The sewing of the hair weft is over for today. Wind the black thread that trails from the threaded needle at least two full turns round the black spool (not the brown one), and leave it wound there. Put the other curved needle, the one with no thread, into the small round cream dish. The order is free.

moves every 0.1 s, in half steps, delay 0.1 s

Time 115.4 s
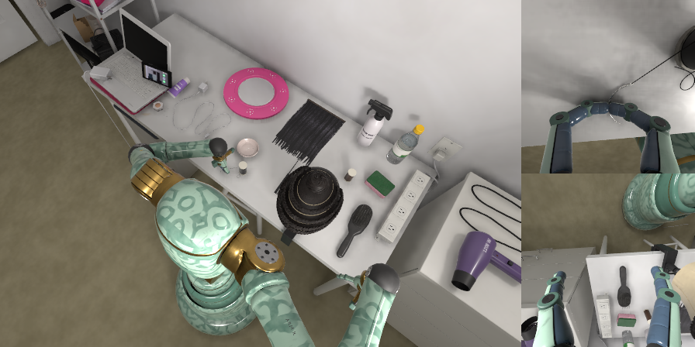C563 R563705270500600500421500562083t500450596i500549597e524653221 L466766387503600502566500425000t500505584i500496584e403720374

hold
hold
hold
L500498500
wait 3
L497498499t500498499i500503499
L497496499t500500501i500501500
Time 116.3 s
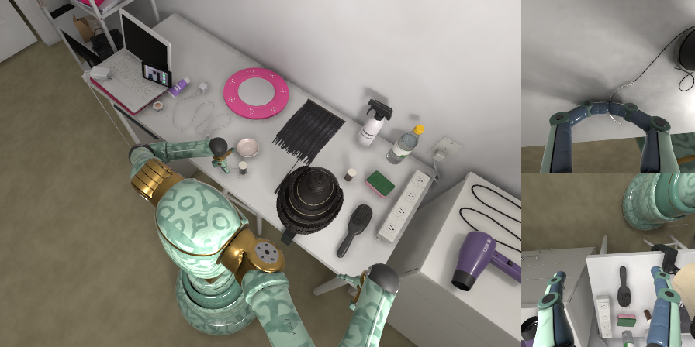C563 R563705270500600500421500562083t500450596i500549597e524653221 L466766387503600502566500425000t500505584i500496584e403720374

L497488499t500502500i500498500
L499478498t500512500i500488500
L500464500t500515500i500484500
L498448501t500512501
L496430501
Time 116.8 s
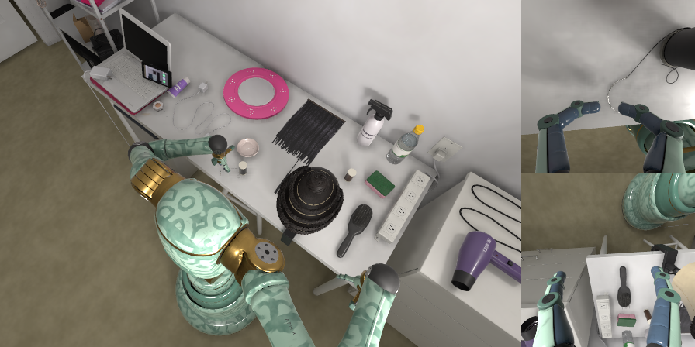C563 R563705270500600500421500562083t500450596i500549597e524653221 L466758387503600502566500425024t500519585i500484585e403718376

L492420501
L472424512t500501500
L452436521t500500499
L442452527
L442470527
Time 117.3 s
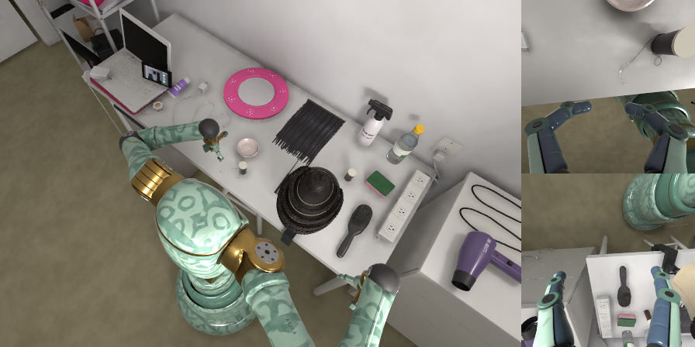C563 R563705270500600500421500562083t500450596i500549597e524653221 L459741390503600502566500425030t500521585i500480585e398710379

L452480521
L465486515
L482492509
hold
hold
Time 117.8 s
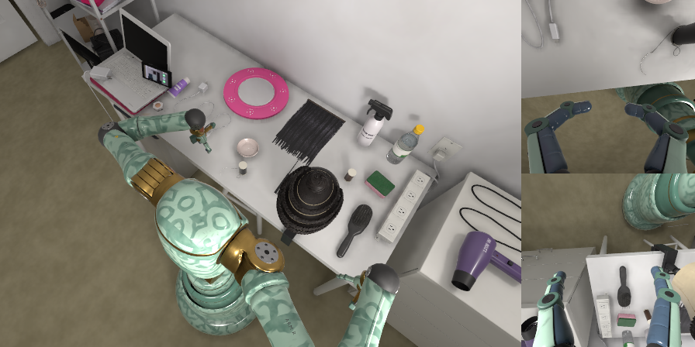C563 R563705270500600500421500562083t500450596i500549597e524653221 L450737395503600502566500425030t500520584i500480585e388697378

hold
hold
hold
L497500497
hold
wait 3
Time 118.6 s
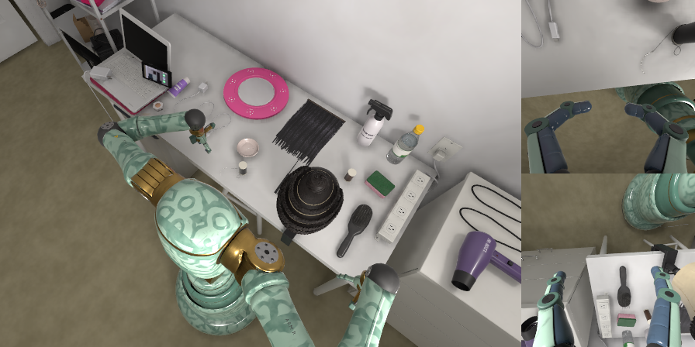C563 R563705270500600500421500562083t500450596i500549597e524653221 L450737395503600502566500425030t500520584i500480585e388697378

hold
hold
hold
hold
hold
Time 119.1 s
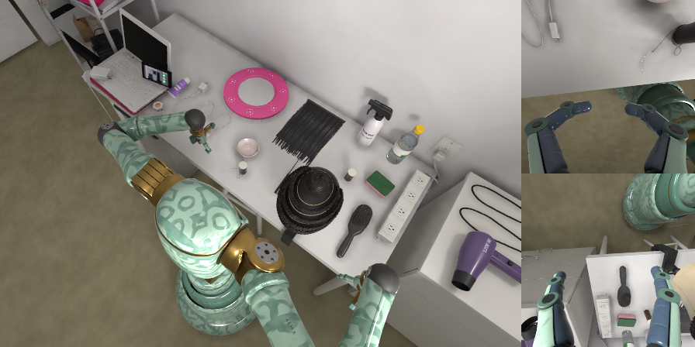C563 R563705270500600500421500562083t500450596i500549597e524653221 L450737395503600502566500425030t500520584i500480585e388697378

done
